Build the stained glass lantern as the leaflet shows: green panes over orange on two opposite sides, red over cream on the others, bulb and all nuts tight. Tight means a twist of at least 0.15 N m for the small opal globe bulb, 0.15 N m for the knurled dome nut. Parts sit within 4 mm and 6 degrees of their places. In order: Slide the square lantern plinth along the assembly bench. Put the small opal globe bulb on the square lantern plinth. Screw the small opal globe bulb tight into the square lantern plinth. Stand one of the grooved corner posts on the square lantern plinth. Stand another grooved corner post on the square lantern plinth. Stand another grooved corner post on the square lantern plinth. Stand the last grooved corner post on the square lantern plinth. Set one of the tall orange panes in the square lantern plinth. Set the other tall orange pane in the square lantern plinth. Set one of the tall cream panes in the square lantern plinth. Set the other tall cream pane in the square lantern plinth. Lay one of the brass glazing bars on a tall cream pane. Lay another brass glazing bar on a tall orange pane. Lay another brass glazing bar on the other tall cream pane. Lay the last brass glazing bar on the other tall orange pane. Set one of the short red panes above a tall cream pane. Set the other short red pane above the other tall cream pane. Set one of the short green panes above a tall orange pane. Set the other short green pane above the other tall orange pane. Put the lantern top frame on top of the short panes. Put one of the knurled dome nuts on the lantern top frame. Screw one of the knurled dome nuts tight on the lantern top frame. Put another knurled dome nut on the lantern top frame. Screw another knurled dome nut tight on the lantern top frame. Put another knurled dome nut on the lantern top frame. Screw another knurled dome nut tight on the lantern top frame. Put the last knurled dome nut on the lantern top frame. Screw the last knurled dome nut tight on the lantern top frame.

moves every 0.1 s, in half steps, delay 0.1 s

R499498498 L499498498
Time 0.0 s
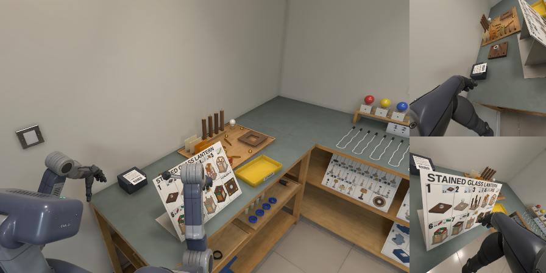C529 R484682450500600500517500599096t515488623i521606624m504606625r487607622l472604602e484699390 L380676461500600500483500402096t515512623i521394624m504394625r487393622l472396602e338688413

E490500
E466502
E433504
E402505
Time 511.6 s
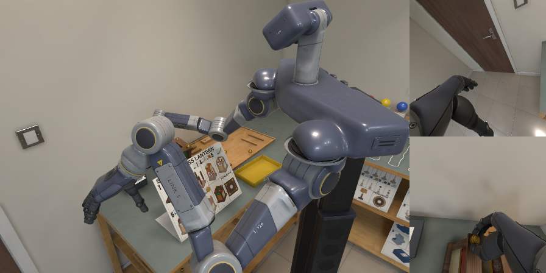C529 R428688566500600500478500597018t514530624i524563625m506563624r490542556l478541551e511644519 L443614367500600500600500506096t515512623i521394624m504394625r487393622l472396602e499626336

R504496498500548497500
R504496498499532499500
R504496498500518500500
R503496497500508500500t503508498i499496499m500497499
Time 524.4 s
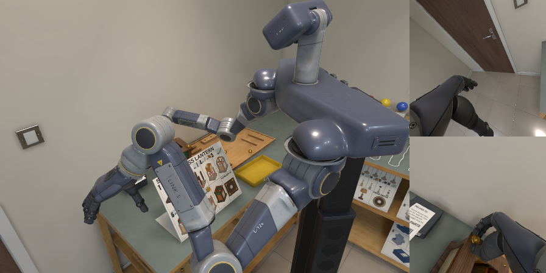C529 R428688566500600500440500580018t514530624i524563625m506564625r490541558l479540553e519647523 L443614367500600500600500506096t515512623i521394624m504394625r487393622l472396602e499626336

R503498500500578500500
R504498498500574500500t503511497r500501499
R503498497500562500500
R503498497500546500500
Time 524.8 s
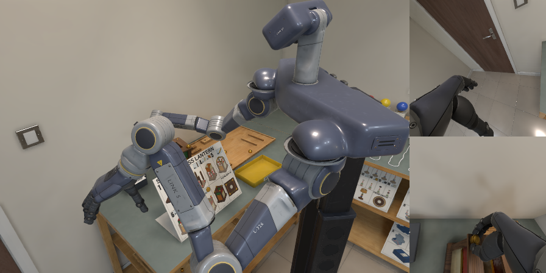C529 R428688566500600500493500600018t514530624i524563625m506563625r490542557l478541551e507641519 L442614367500600500600500506096t515512623i521394624m504394625r487393622l472396602e499626336

R504498498500530500500
R503496500501516499500
R504496498501506499500
hold
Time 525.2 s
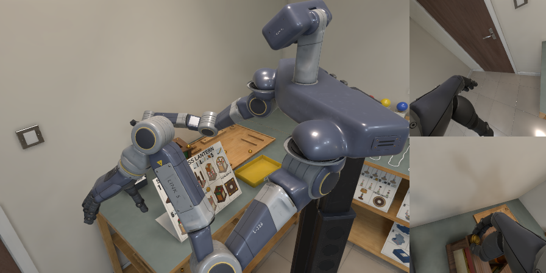C529 R428688566500600500518500598018t515530624i524563625m506564625r490542556l478541551e499635516 L443614367500600500600500506096t515512623i521394624m504394625r487393622l472396602e499626336

hold
R503498500500496500500t502508498i499495499m500497499r500501500
R503498500499492501500t501503500i500498500m500499500
R504498498500480503500t500499500i500501500m500501500r500499500e523516514
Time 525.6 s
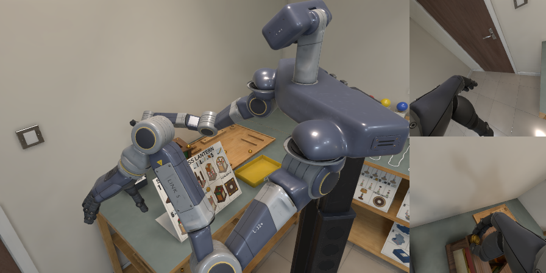C529 R428688566501600500519500598018t515530624i524563625m506563625r490542556l478541551e499635516 L443614367500600500600500506096t515512623i521394624m504394625r487393622l472396602e499626336

R503498500501464501500t500498500i500502500m500502500r500499500
R503498500500442500500t499497500i500503500m500504500
R503500497499424499500i500503500
R503498497500416500500
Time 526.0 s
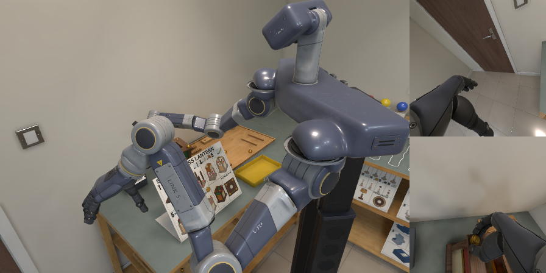C529 R428688566500600500490500600023t515527625i524565625m506566625r490542556l478541551e508641519 L443614367500600500600500506096t515512623i521394624m504394625r487393622l472396602e499626336

R501498499499414501500
R501498499499416501500r500500501l500500501e549512521
R501498499500420503500t500499500r500500503l500500503
R501498499500424503500r500499503l500499503
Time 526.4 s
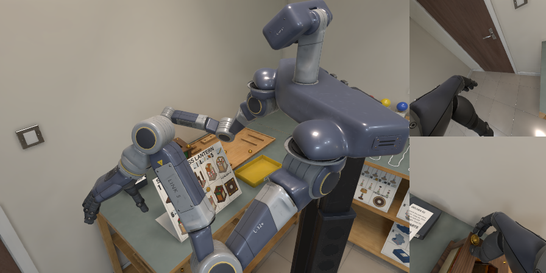C529 R428688566501600500433501574026t515526625i524567625m506568625r490542557l478541551e520647523 L443614367500600500600500506096t515512623i521394624m504394625r487393622l472396602e499626336

R503498500500428500500r500497504l501497503
R503498500500430500500i500501500r500499505l501498503
R503498500499434501500l501499503
R501498499499442501500r500501503
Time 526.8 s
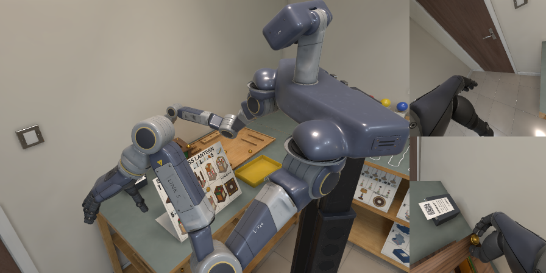C529 R428688566501600501406501533027t515526625i524568625m506568625r490540561l478539555e523645528 L443614367500600500600500506096t515512623i521394624m504394625r487393622l472396602e499626336

R500498497499452501500t500505500i500495500m500496500r500500503l500500503
R503498497500468500500t500506500m500495500
R504498498500482500500i500494500m500495500l500500502
R503498497500494500500t500504499i500499499m500499499
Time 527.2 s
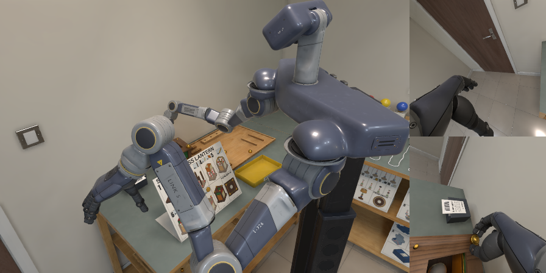C529 R428688566500600500400500491021t515529625i524565626m506565625r490540566l479539559e519639531 L443614367500600500600500506096t515512623i521394624m504394625r487393622l472396602e499626336

R503498497500504500500t500508497i499497498m500498498r500501498l500501498
R503498497500514500500t501511496i499496498m500496498r500500497l501500497
R501498499500524500500i499495499r500500497l501501497
R501496499500538500500r500500497l501501498e520518494
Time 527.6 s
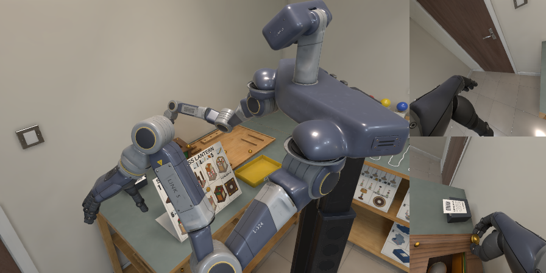C529 R428688566500600500400500493019t515531624i524564625m506564625r490541564l479539558e520639531 L443614367500600500600500506096t515512623i521394624m504394625r487393622l472396602e499626336

R501496499501552501500r500500497l501500498
R501496499501558501500r500500497l500500498
R501496499500562500500r500500497l500500498
R501498499500564500500
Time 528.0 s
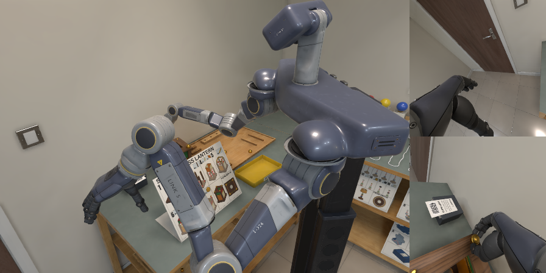C529 R428688566500600500404500529018t515530624i524564625m506564625r490540561l479540555e524645528 L443614367500600500600500506096t515512623i521394624m504394625r487393622l472396602e499626336

R501498499500566500500r500501497l500501498
R501496499500568500500
R501498499500572500500
R501498499500576500500t502510498r499501499l500501499e454482487
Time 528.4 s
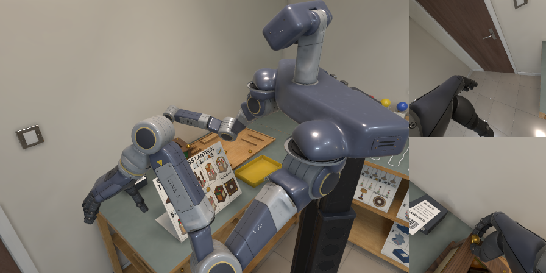C529 R428688566500600500430500571018t515530624i524564625m506564625r490541558l479541552e521647524 L443614367500600500600500506096t515512623i521394624m504394625r487393622l472396602e499626336

R503498497501580499500
R503498500501580499500
R503498500499576499500m500496498r500501499
R504498498499562499500
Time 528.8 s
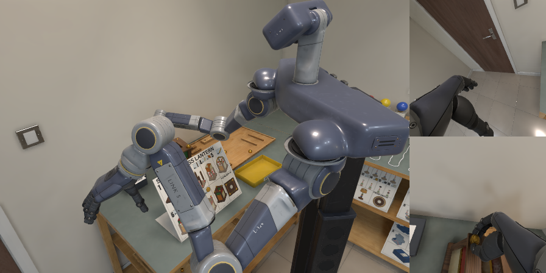C529 R428688566499600500474500596018t514530624i524563625m506564625r490542557l478542551e510643520 L443614367500600500600500506096t515512623i521394624m504394625r487393622l472396602e499626336

R504498498501548499500
R504496498501530499500t504510497r500501499
R504498498500516500500
R503498500500508500500
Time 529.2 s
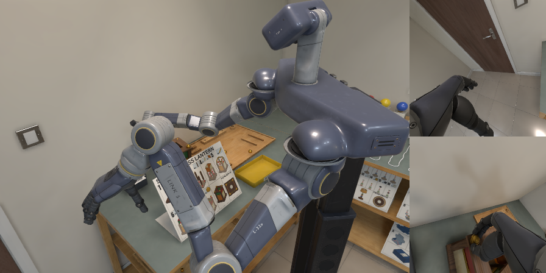C529 R427688566500600500516500599018t513530624i524563625m506563624r490542556l478542551e500635517 L442614367500600500600500506096t515512623i521394624m504394625r487393622l472396602e499626336

hold
hold
R506496500500496500500t504508498i499497499m500497499
R506498500500492500500t501503500i500499500m500499500
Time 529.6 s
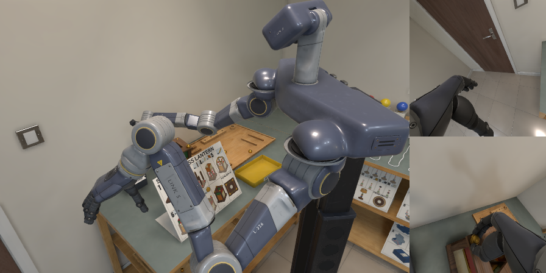C529 R428688566500600500521500598018t514530624i524563625m506563624r490543556l478542551e498634516 L443614367500600500600500506096t515512623i521394624m504394625r487393622l472396602e499626336

R504498501500482500500t499499500i500501500m500501500
R503498500500468500500t499498500i500502500m500503500
R503498500499444501500t499498500i500503500m500504500e554538521
R503498500499424501500m500502500
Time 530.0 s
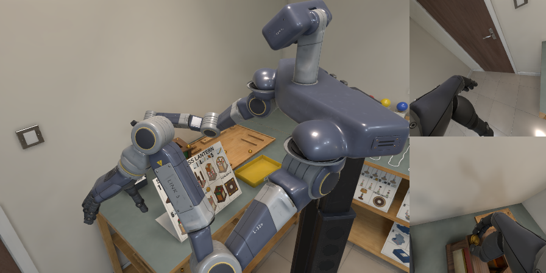C529 R428688566500600500507500600022t514528624i524564625m506564624r490543556l478542551e503638518 L443614367500600500600500506096t515512623i521394624m504394625r487393622l472396602e499626336

R504500498500414500500
R503498497500410500500t500500499
R501498496499412501500
R500498497499416501500t500499500i500501500m500501500r500498502l500499501e539500523
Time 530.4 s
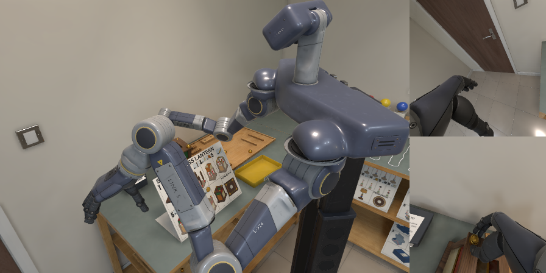C529 R428688566501600500447501585025t514527624i524567625m506567625r490543556l478542551e518647522 L443614367500600500600500506096t515512623i521394624m504394625r487393622l472396602e499626336

R501498499500422503500t501499500r500499504l501497503
R503498500500424503500m500501501r500499503l501498505
R501498499499428501500t501499500r500499506l500500504
R501498499499432501500l500499503
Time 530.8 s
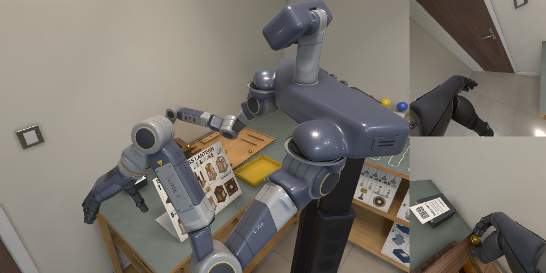C529 R428688566500600500408500539027t514526624i524568625m506568625r490542559l479539554e524646527 L443614367500600500600500506096t515512623i521394624m504394625r487393622l472396602e499626336

R501496499499442501500r500499505l500500502
R501496499500454500500t500503501i500496500m500499500r500500504l501499503
R503498497500468500500t500504501i500495500
R503498497500482500500t500504500i500495500r500500501
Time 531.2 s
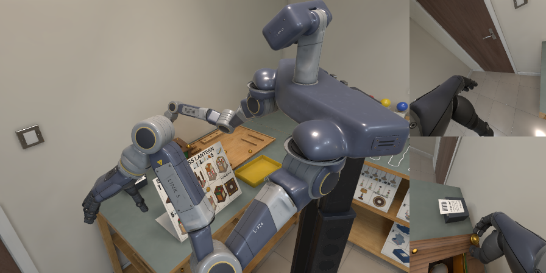C529 R428688566500600500400500500027t515525624i524568625m506568626r490540564l478539557e520640531 L443614367500600500600500506096t515512623i521394624m504394625r487393622l472396602e499626336

Rt500506500i500499500
R503498497500504500500t500505499i499498499m500498499
R503498497500514500500t501513496i499493498m500494498r500500498l500501498
R501498499500522500500t502520493i498489496m499490496r500500497
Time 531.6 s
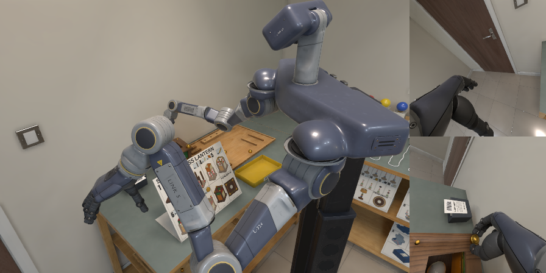C529 R428688566500600500401500489021t515529625i524565626m506567625r490540566l479539559e519638531 L443614367500600500600500506096t515512623i521394624m504394625r487393622l472396602e499626336

R501498499501528501500t503522492i498487496m499490496l501500497
R501496499501532501500t503518494i498489497m500492497r500500497l501500497
R503496500500536500500t504514496i499491498m500494499r500500497
R503496500500538500500r500500497l500500498e510510496
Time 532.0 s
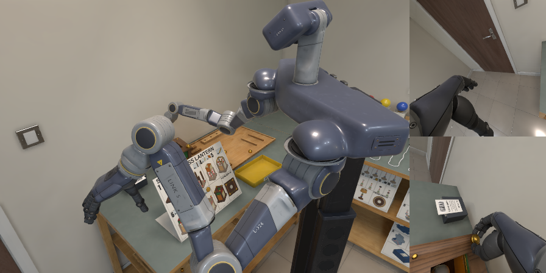C529 R428688566500600500400500506017t513532624i524563625m506564624r490540563l479539557e522642530 L443614367500600500600500506096t515512623i521394624m504394625r487393622l472396602e499626336

R501498499500540500500m500494498r500500497l500500498
R501498499500540500500l500501498
R503498497500530500500t505515495r500501497l500501498
R501498499501520501500
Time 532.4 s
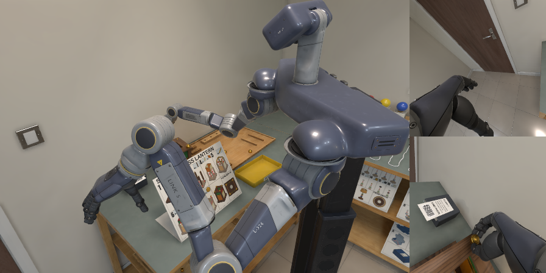C529 R428688566500600499408500538017t513531624i525563625m506563625r491540559l479540553e524645528 L443614367500600500600500506096t515512623i521394624m504394625r487393622l472396602e499626336

hold
Rt505516495i497491497r499501499l500501499
Rt506519494i497490497m499493497r499501499
Rt506521493i497489496m499492496
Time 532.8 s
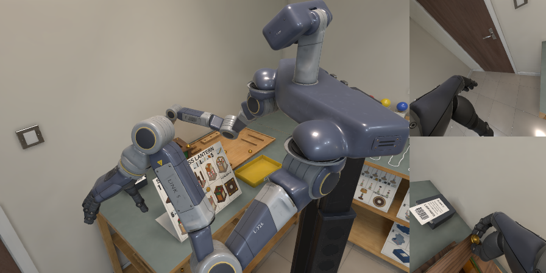C529 R428688566499600500411500546017t513531624i525563625m507563625r490541557l479540552e524646527 L443614367500600500600500506096t515512623i521394624m504394625r487393622l472396602e499626336

R503496500500504500500t507522493i498488496r500501499l500501499
R503496500500516500500
R501496499500530500500r500501499
R501498499500540500500
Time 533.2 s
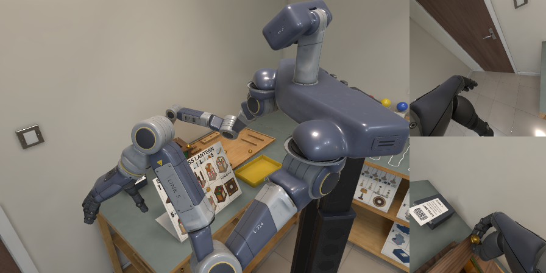C529 R428688566500600500414500551016t513532624i525563625m506563624r490542556l478542551e524646527 L443614367500600500600500506096t515512623i521394624m504394625r487393622l472396602e499626336

R503498500500540500500
R501496499501524499500
R501496499501510499500
R503498500500502500500
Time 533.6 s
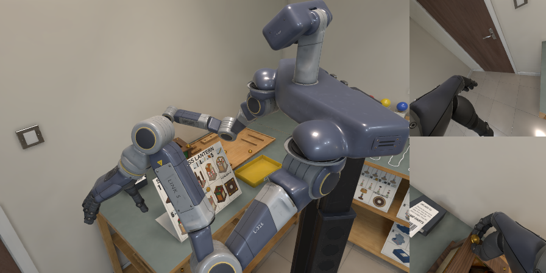C529 R428688566500600500429500570016t513532624i525563625m506562624r490543556l478542551e522647524 L443614367500600500600500506096t515512623i521394624m504394625r487393622l472396602e499626336

hold
hold
R501498499500516500500t508521492i497487495
R501498499500532500500
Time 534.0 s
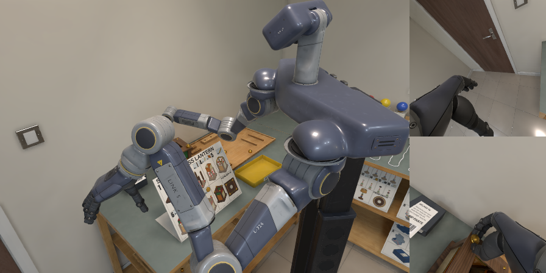C529 R428688566500600500429500571016t513532624i525563625m506562624r490543556l478542551e521647524 L443614367500600500600500506096t515512623i521394624m504394625r487393622l472396602e499626336

R503498500500540500500e477490498
R503496500501540499500
R503496500501526499500
Rt510522493i496488496m500493498
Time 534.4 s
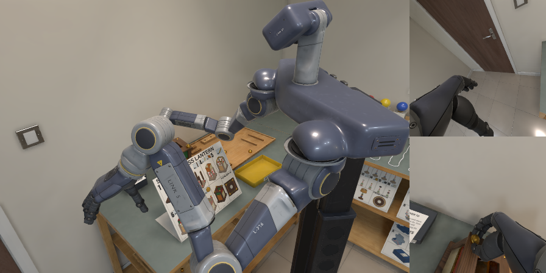C529 R428688566500600500451500587015t513532624i525562625m506562624r490543556l478542551e517646523 L443614367500600500600500506096t515512623i521394624m504394625r487393622l472396602e499626336

hold
hold
R503498500501514501500
R503498500501528501500
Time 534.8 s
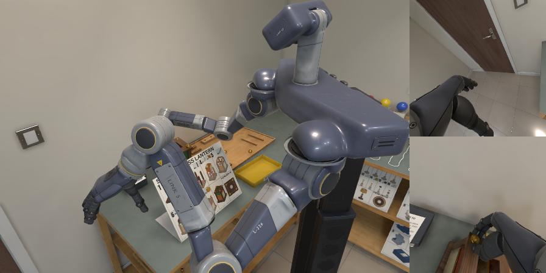C529 R428688566500600500454500589016t514532624i524563625m506562624r490543556l478542551e517645523 L443614367500600500600500506096t515512623i521394624m504394625r487393622l472396602e499626336

R503498500500536500500
R503498500500536500500
R501498499500522500500t511522492m500494497
R501498499500508500500
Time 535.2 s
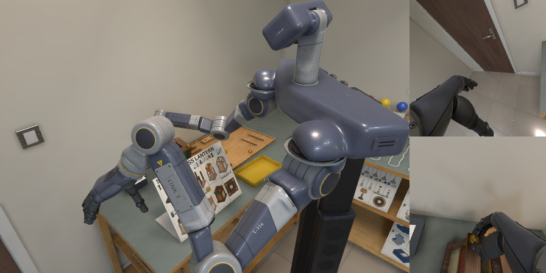C529 R428688566500600500476500597015t513531624i524563625m506561624r490543556l478542551e512643521 L443614367500600500600500506096t515512623i521394624m504394625r487393622l472396602e499626336

Rt511521492m500497498
hold
Rt509516495i498489497m500498499
R500498497500494500500t503505499i499496499m500499500
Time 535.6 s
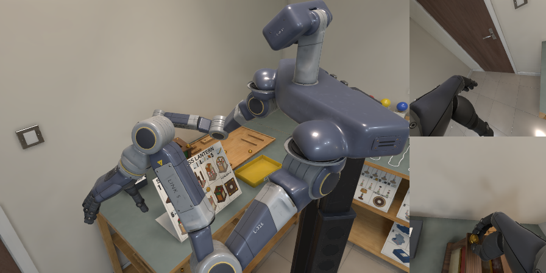C529 R428688566500600500479500598015t513532624i524564625m506561623r490543556l478542551e511643521 L443614367500600500600500506096t515512623i521394624m504394625r487393622l472396602e499626336

R500498497500486500500t500499500i500501500m500501500
R501498499500470500500t500498500i500502500m500502500
R501498499500454500500t500497500i500503500m500503500
R501498499500452500500t500497500i500504500m500504500
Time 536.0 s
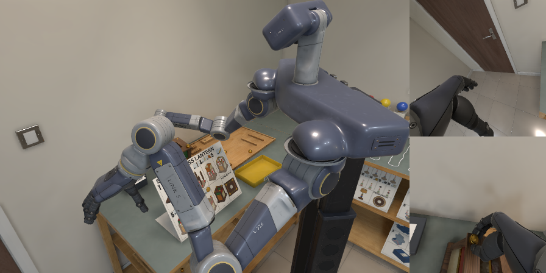C529 R428688566500600500467500595019t513529624i524565626m506562624r490543556l478542551e514644522 L443614367500600500600500506096t515512623i521394624m504394625r487393622l472396602e499626336

R501498499499454501500t500497500i500503500
R503500497499448501500m500501500e529502516
R504498498500446500500t502506500i500494500m501499502r500497510l501497509
R503498500500458500500
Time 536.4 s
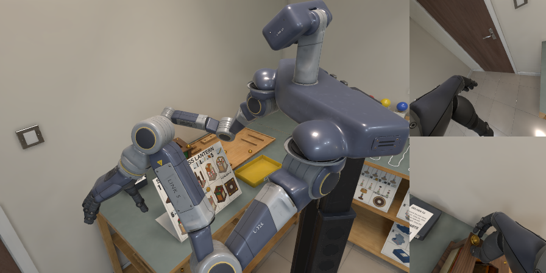C529 R427688566500600500434500575026t512526624i524569626m506565624r490543556l478542551e520647524 L443614367500600500600500506096t515512623i521394624m504394625r487393622l472396602e499626336

R501498499499474501500t502506500i500493500m500497501
R503498500500492500500t501502499i500497499
R503498500500506500500t502510497i499495498m500496498r500501500
R501498499500514500500t502519494i498491497m500494497r500500497l500500497
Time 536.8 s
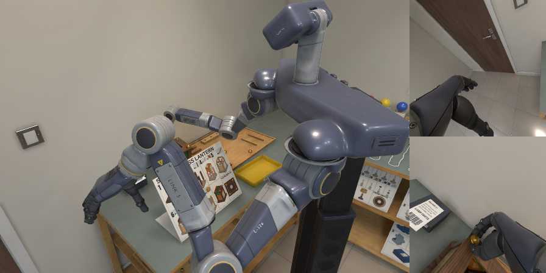C529 R428688566500600500420500560020t514529625i524563626m506564626r490540566l479539559e523646526 L443614367500600500600500506096t515512623i521394624m504394625r487393622l472396602e499626336

R501498499501522501500t502525492i498488496m500491496l501500497
R501496499501530501500t503523492r500500497
R503496500500534500500t504523492r500500497l501501497
R501498499500524500500
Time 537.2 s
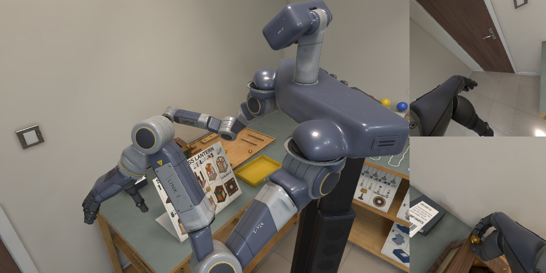C529 R428688566500600500431500572016t512531624i524562625m507563625r490540563l479539557e521647524 L443614367500600500600500506096t515512623i521394624m504394625r487393622l472396602e499626336

Rt507522492m499490496r500500497l500500498
Rr500501497l500500498
hold
R503496500500502500500
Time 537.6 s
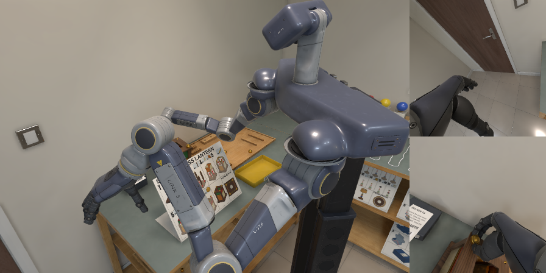C529 R427688566500600500438500579016t511532624i525562625m506563625r490540559l479540554e520647523 L443614367500600500600500506096t515512623i521394624m504394625r487393622l472396602e499626336

R503496500500512500500t509522492i497489496r500501498l500501498
R503498500500522500500
R503496500500526500500
R503496500500526500500t510522492r499501499l500501499
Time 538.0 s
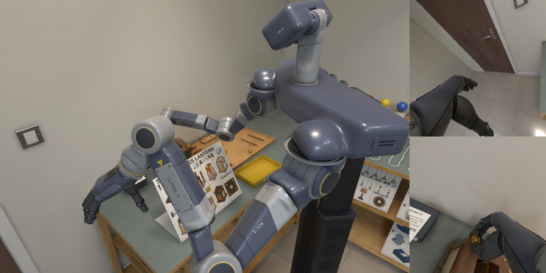C529 R427688566500600500443500582016t511532624i524562625m506563625r490541557l479540552e518646523 L443614367500600500600500506096t515512623i521394624m504394625r487393622l472396602e499626336

R503498500500518500500
hold
Rt512523492r500501500
hold
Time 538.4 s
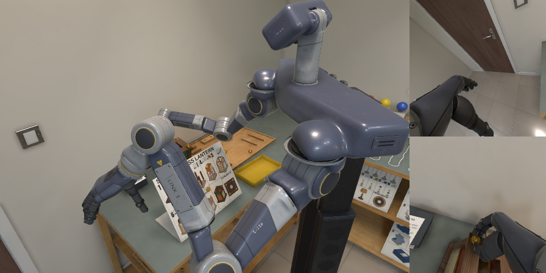C529 R427688566500600500456500590016t510531624i524562625m506563625r490542556l478542551e516646522 L442614367500600500600500506096t515512623i521394624m504394625r487393622l472396602e499626336

R503496500501504499500
R503498500501512499500
R503498500500520500500
R506498500500528500500
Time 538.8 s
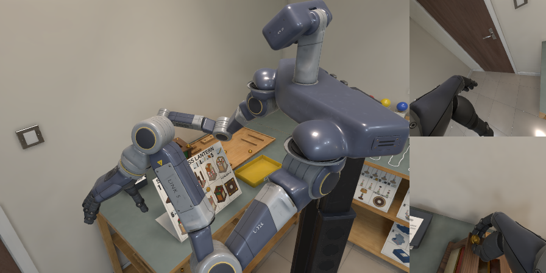C529 R428688566500600500459500591016t511531624i524562625m506563625r490543556l478542551e515645522 L443614367500600500600500506096t515512623i521394624m504394625r487393622l472396602e499626336

R501496499501528501500t511523492i497487496m500493497
R501496499501518501500
hold
hold
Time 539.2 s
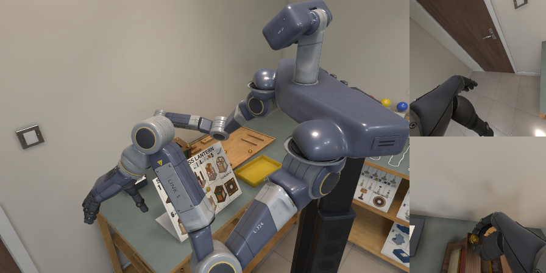C529 R428688566500600500475500597015t512531624i524563626m506561624r490543556l478542551e512644521 L443614367500600500600500506096t515512623i521394624m504394625r487393622l472396602e499626336

R501496499t509517495i498489497m499495498
Rt503506499i499496499m500498499
Rt500499500i500501500m500501500
R501496499t500498500i500502500m501502500
Rt501497500i500504500m500504500
R501494499t501497500i500504500m500505500
